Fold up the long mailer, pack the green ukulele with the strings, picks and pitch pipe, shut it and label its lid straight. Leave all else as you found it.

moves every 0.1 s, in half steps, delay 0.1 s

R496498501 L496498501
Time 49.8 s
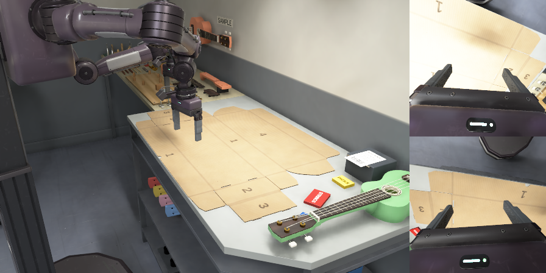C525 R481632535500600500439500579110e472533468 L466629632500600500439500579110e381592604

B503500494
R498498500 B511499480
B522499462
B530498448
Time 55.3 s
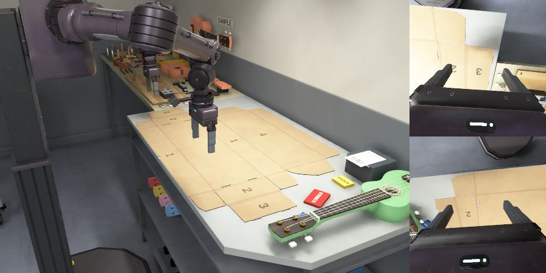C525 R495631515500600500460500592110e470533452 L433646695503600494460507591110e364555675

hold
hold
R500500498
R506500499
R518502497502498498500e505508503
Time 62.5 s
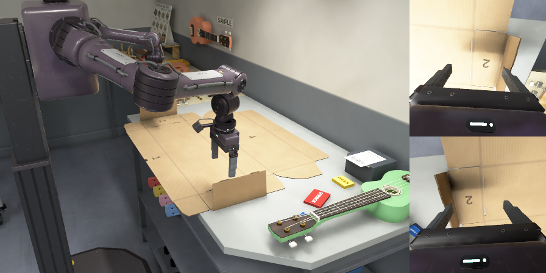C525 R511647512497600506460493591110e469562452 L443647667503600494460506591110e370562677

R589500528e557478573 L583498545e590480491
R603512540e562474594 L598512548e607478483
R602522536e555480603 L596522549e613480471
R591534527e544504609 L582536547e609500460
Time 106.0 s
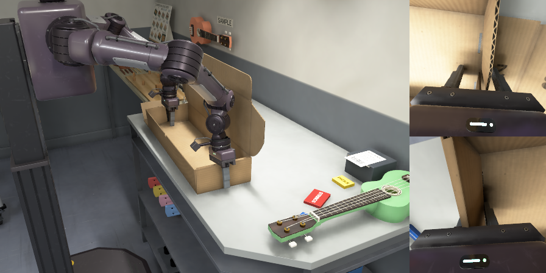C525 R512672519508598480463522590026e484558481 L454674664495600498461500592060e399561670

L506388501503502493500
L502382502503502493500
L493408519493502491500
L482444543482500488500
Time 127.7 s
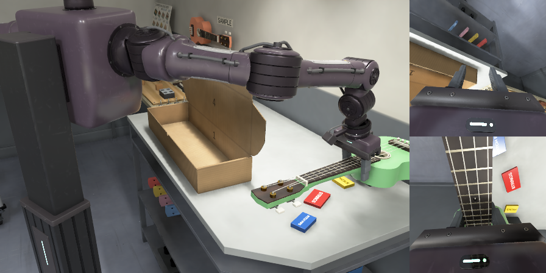C525 R592635464517598511445500583046e520552411 L396634609529588537422500562050e308549559

R400498424500464500500e406524423
R401500429500462500500e412492436
R407496433498460500500e418470447
R415494442500458500500e421462459
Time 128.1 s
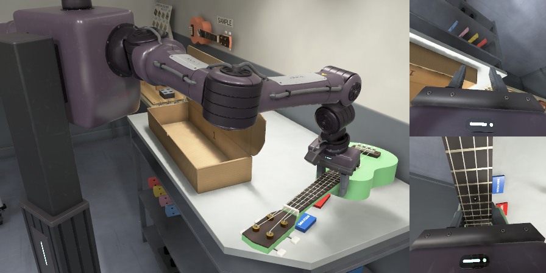C525 R573635449513598514425500566046e505553398 L396634609529588537421500562050e308549559

R422496451500456498500
R427496458500456498500
R429496468502456500500
R431496482502456500500
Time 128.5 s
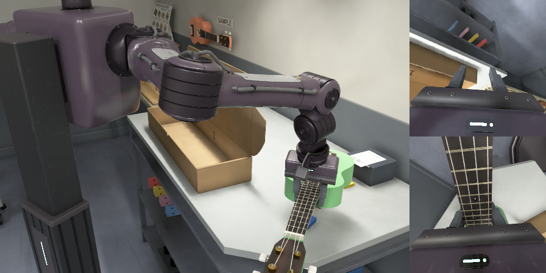C525 R554635437507598517405501532046e486545390 L396634609529588537422500562050e308549559

R430496502500454500500
R430496522500452500500e471488494
R434498544502456500500e484498498
R439498565504460499500
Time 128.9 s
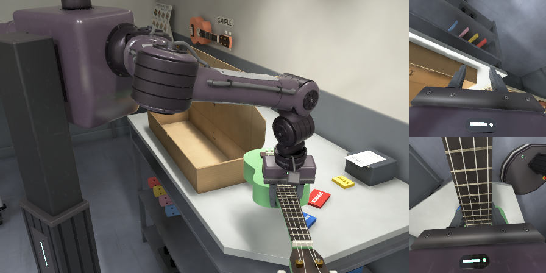C525 R539634439500598518400501495046e480542389 L396634609529588537422500562050e308549559

R444496585502466500500
R450496600502474500500e544512510
R456496612504482501500e565520519
R462496617504488501500e585520530
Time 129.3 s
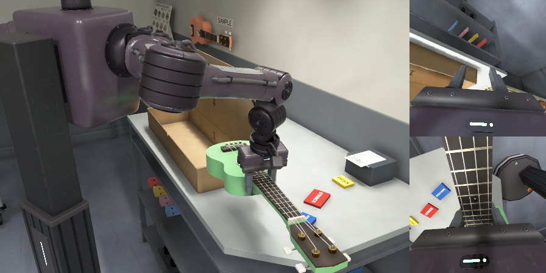C525 R528635455497599517404501473046e486543390 L396634609529588537421500562050e308549559

R463498619504488501500e602518546
R460496617505488503500e608520561
R460494617505492503500e612518577
R458496617504494501500
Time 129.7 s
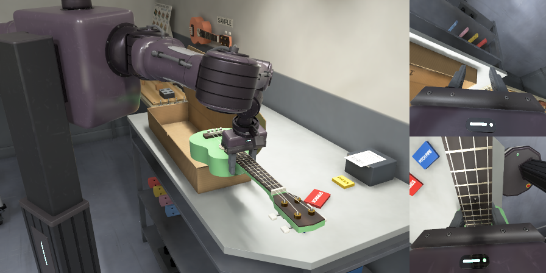C525 R519634485494598517407501464046e515548406 L396634609529588537421500562050e308549559

R456496617
R454496618
R454496618
R454494618e555504646
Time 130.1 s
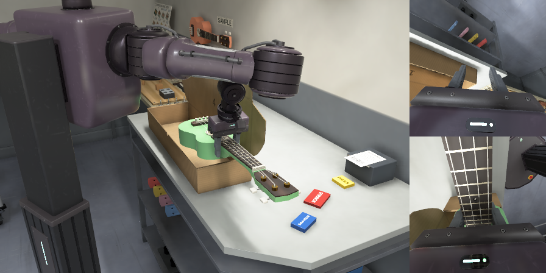C525 R509635511494598517407501463046e536551435 L396634609529588537421500562050e308549559

R456494615e537500642
R456494615e518500641
R454496616e503504635
R454496614e490506627
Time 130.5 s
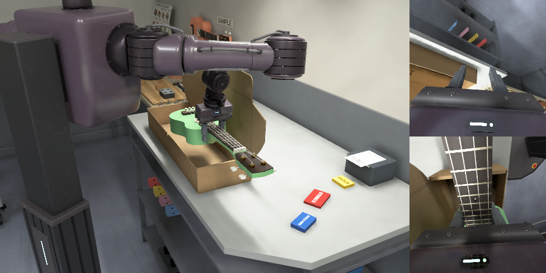C525 R500635537495598516407501463046e541551469 L396634609529588537421500562050e308549559

R456496614504498501500e479504618
R458496613e466502616
R461498609504498501500e462504600
R466500602e458506587
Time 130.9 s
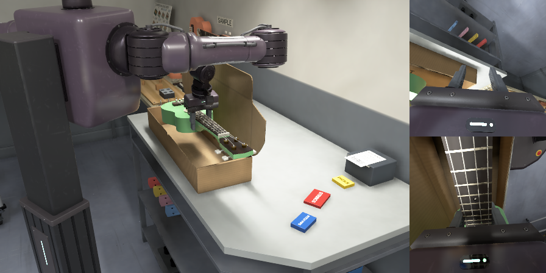C525 R490635563495599516407501462046e533552496 L396634609529588537421500562050e308549559

R471502593e456508575
R476506586e453506569
R480508582e452504561
R482508581e448506558
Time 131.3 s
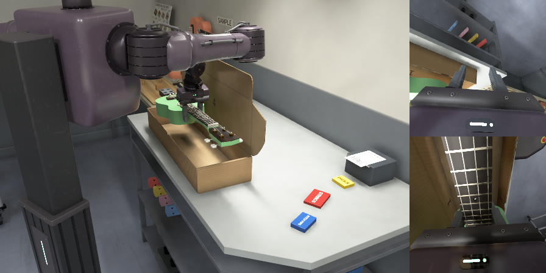C525 R484637582494599516407501462046e525552509 L396634610529588537421500562050e308549559

R480508582e440506559
R481508576
R489502546
hold
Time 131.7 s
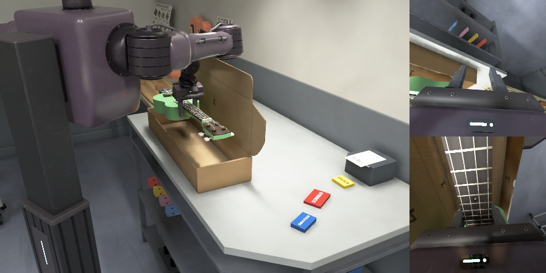C525 R478640602494598516408501462046e509553524 L395634610529588536421500562050e308549559

hold
hold
hold
R500496500502500502500
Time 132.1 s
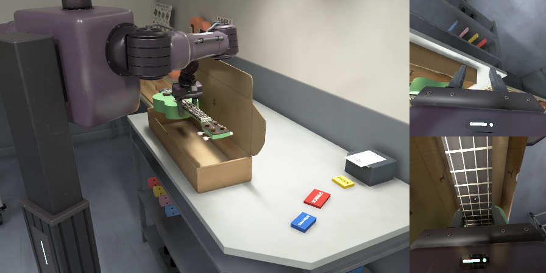C525 R478639602494598517408501462046e510554523 L396634609529588537422500562050e308549559

R500508502504500501500
R505530503506500501500
R508546501506500501500
R508550501506502501500
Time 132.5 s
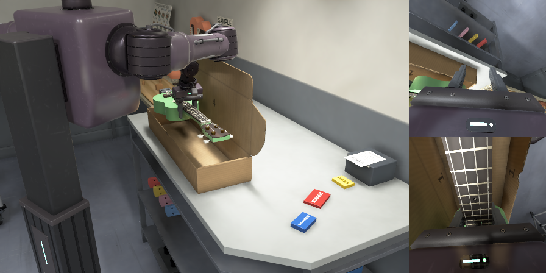C525 R479645603494598519408501462046e510557523 L395634610529588536421500562050e308549559

R504554499
R498554498504500501500
R498554498
R500554498504500501500
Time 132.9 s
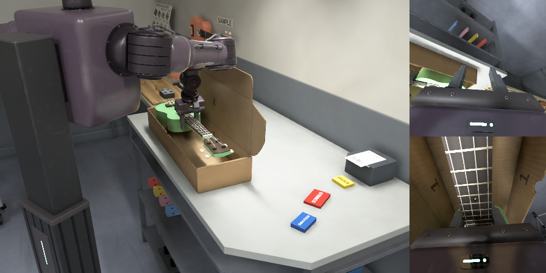C525 R480658603493598520407501463046e507565523 L396634610529588537422500562050e308549559

R499544496
R499530496
R500518498
R500516498e489506508
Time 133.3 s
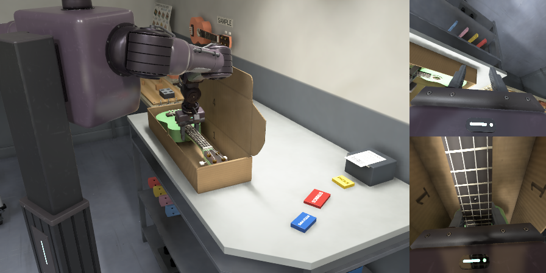C525 R480667603493598521407501463046e505569523 L396634610529588537421500562050e308549559

R500512498502500502518
hold
hold
hold
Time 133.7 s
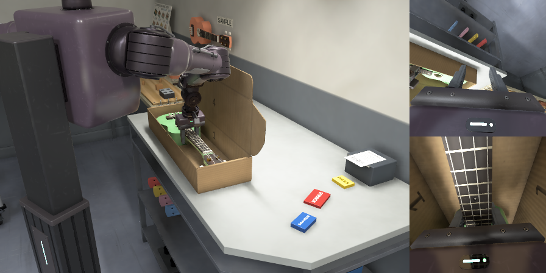C525 R479670603492597521407501463046e504570524 L396634609529588537422500562050e308549559

hold
hold
hold
hold
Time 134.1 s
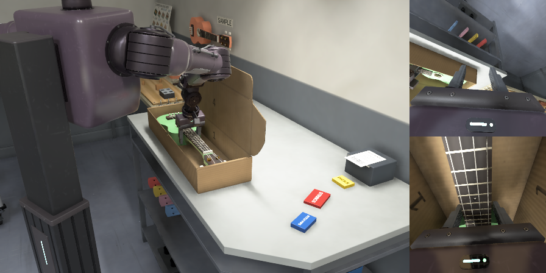C525 R480670603492597522407501463064e504570523 L396634609529588537421500562050e308549559

hold
hold
R501500496
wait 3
R499466496
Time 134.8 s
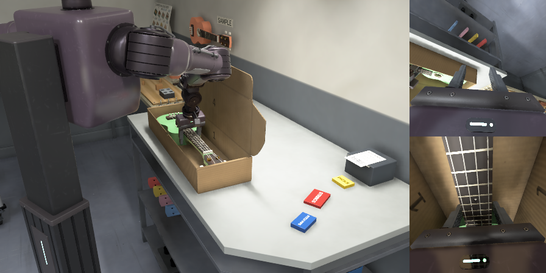C525 R480670603492597522407501463064e505570523 L396634609529588537422500562050e308549559

R499432496
R501408496
R503400490498498500540
R509412466498498498500e536448483
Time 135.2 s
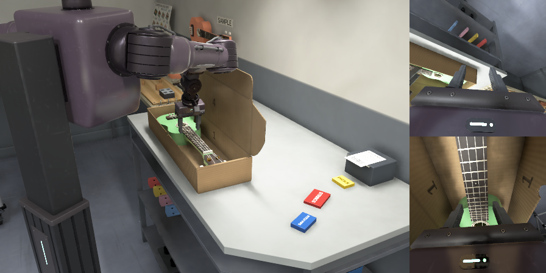C525 R480654603492597522407501463064e509564522 L396634609529588537422500562050e308549559

R517438439498496498500
R529470409496494499500
R538492385496494499500
R541500377496494499500
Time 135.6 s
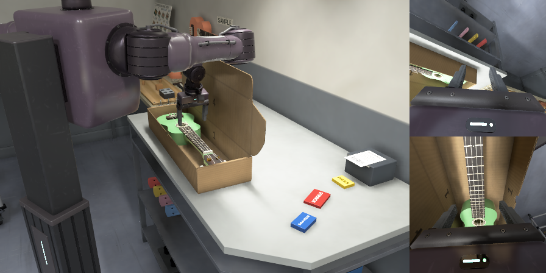C525 R486643584493598519409502459104e525555508 L396634609529588536422500562050e308549559

R539500377494492499500
R537500377494492499500e548488410
R539500377494492499500e541484405
R539500377493492497500
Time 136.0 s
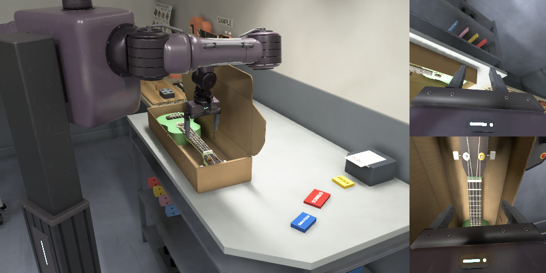C525 R494643561494599516411502454104e535554492 L396634609529588537422500562050e308549559

R538502375493492497500
R540502375494492499500
R541500377496492499500
R539500377496494499500
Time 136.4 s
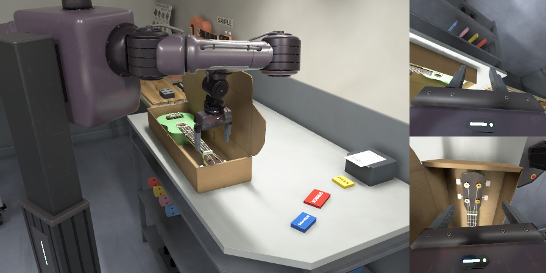C525 R504643530495599511415501448104e541552460 L396634609529588537422500562050e308549559

R539500379493494497500
R539500379493492497500
R539500379494492499500
R544502388496492499500
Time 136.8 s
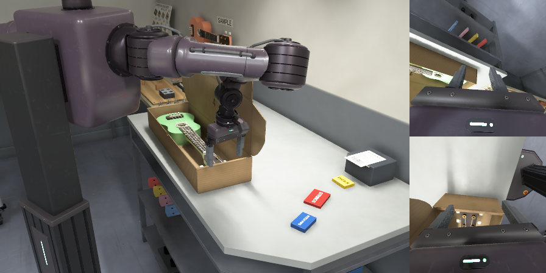C525 R513643504496600507418500443104e534551431 L396634609529588537422500562050e308549559

R555504403496492499500
R573508431496490499500
R591514460498490498500
R605518487500488500500
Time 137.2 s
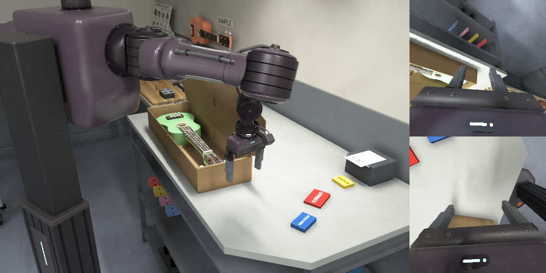C525 R527645488496600505421500438104e526550417 L396634609529588537422500562050e308549559

R616518505502486502500
R619518515502486502500
R620520517502488500500
R618520521502488500500e541500571
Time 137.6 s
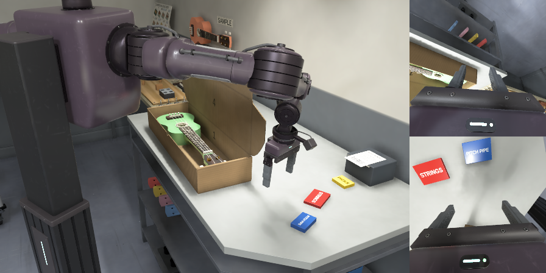C525 R556650491494600506429499430104e532551426 L396634609529588537422500562050e308549559

R617520525502486500500e541498585
R617518527502486500500
R609516527502488500500
R567510517
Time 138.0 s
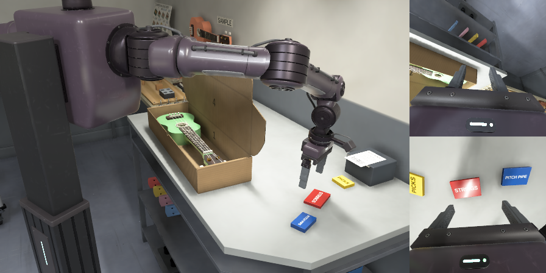C525 R582655497491599507437500423104e539552446 L396634609529588537421500562050e308549559

R521502505500498498500
hold
hold
hold
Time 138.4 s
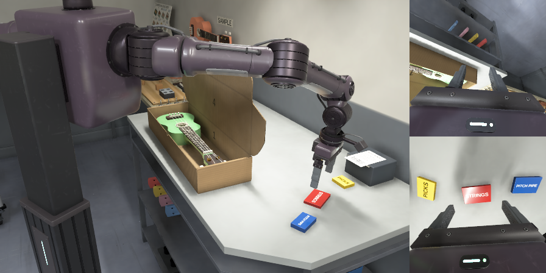C525 R585655498492599506437500422104e540553449 L396634609529588537422500562050e308549559

hold
R500500502
R498502502
R496500501
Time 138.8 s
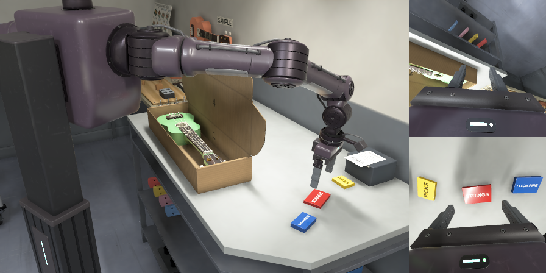C525 R585655498492599506437500422104e540553450 L396634609529588537421500562050e308549559

hold
hold
hold
R496530503500498500500
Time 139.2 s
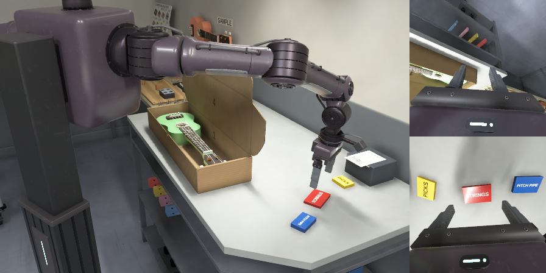C525 R585655498492599506437500422104e540553450 L396634609529588537422500562050e308549559

R495562505500496500500
R494570503500496500500
R496562503
R496546501
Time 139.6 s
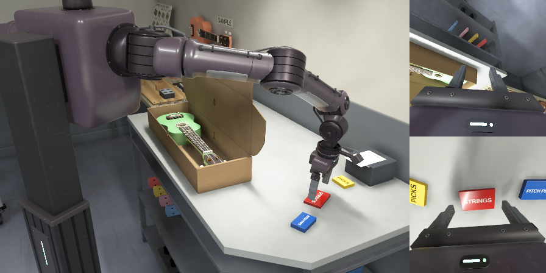C525 R584670499492599506439500421104e540560456 L396634609529588537422500562050e308549559

R496530501
R498514498
hold
hold
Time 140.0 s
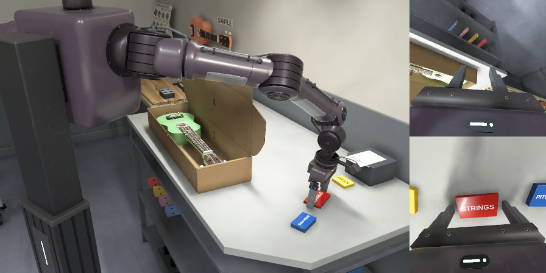C525 R584674499492599506439500421104e540562458 L396634609529588537422500562050e308549559

R498496500500500500478
hold
hold
hold
hold
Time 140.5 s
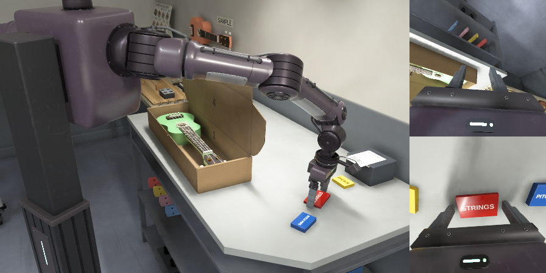C525 R584674500492599506439500421094e540562458 L396634609529588537421500562050e308549559

hold
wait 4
R497498496
R497496496
hold
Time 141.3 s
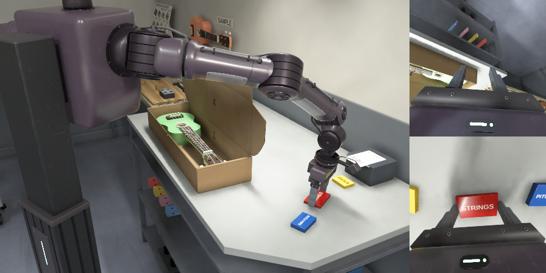C525 R584674499492599506439500421084e540562457 L396634609529588537422500562050e308549559

hold
hold
R500460498
R499422496
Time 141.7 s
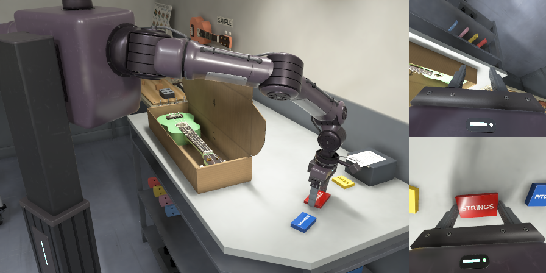C525 R584671499492599506439500421084e540560456 L396634609529588537421500562050e308549559

R491414491500498500500
R474426486500494500500e495462454
R440444474500486498500e486466429
R406462465500478498500
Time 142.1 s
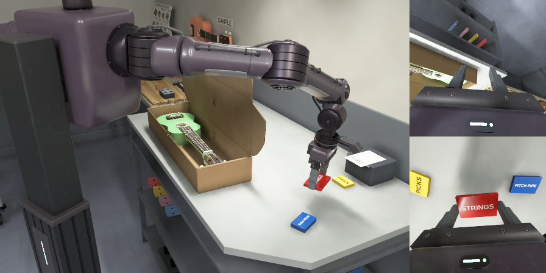C525 R577654496492600506444500417084e538551442 L396634609529588537421500562050e308549559

R388472464500472498500
R382476467498472498500
R377478473498472498500
R376478482500472498500
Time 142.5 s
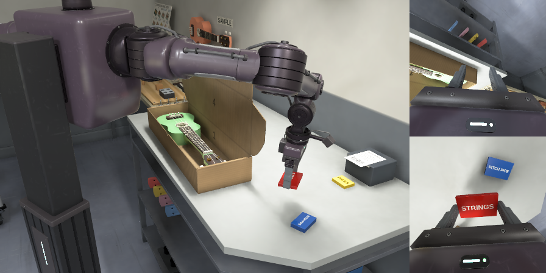C525 R552649488494600503462501407084e531550424 L396634609529588537422500562050e308549559

R375480490500472500500
R379480499498474500500
R389482516498476500500
R400486537500476500500
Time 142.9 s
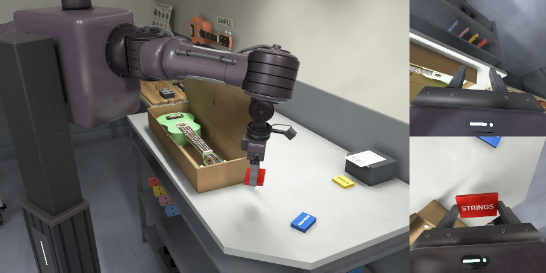C525 R526644488495600501482500402084e527550419 L396634609529588537422500562050e308549559

R416492565500478500500
R432496587498482502500e562494618
R438498602499482504500e557492641
R443498611500482502500e542492650
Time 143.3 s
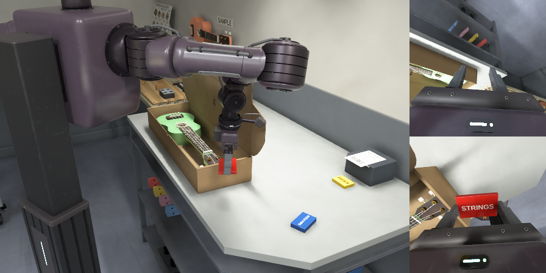C525 R509643507494600500497500400084e539550443 L396634609529588537421500562050e308549559

R443498611500482502500
R443498611500482502500
R443498609500482502500
R445498611502482502500
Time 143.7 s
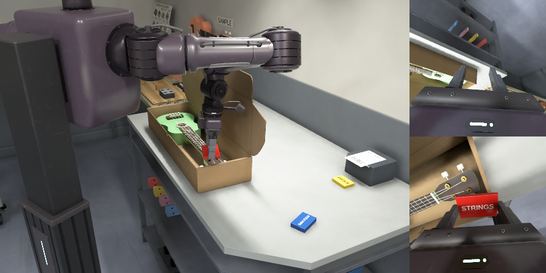C525 R498644529493600498510499400084e541550468 L396634609529588537421500562050e308549559

R445500611502484502500e465500624
R445500611500484502500e455480624
R447498611500482502500e442480616 Le503500504
R447496609502482502500e436496602
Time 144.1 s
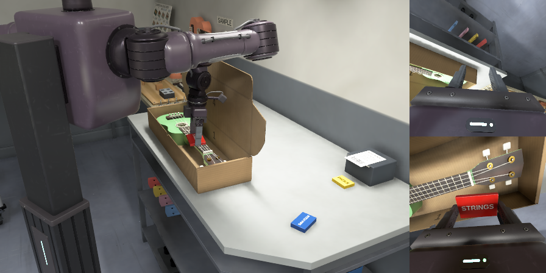C525 R486644554492600497522499403084e533549497 L396634609529588536422500562050e308550559

R447498609502482502500e423500596
R450504604500482502500
R461520580502488502500
R473544550502492502500
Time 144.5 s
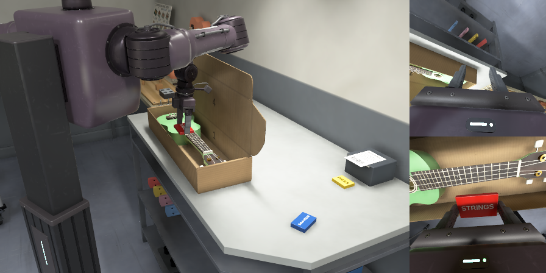C525 R473646580491599496536499407084e512549522 L395634610529588536421500562050e308549559

R489566524
R501582504
R503588495
R501584496
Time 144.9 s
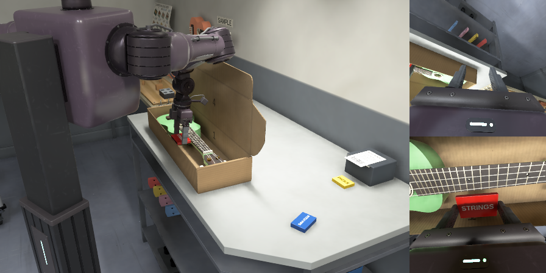C525 R472663583490599496538500407084e505560525 L396634609529588537422500562050e308549559

R499564496
R499538496502500500512
R501516496
hold
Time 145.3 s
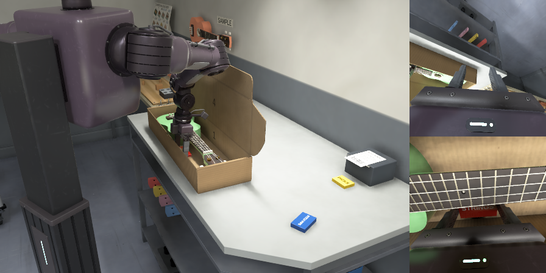C525 R472673583490599496538500407084e503566526 L395634610529588537421500562050e308549559

hold
R500498498
hold
hold
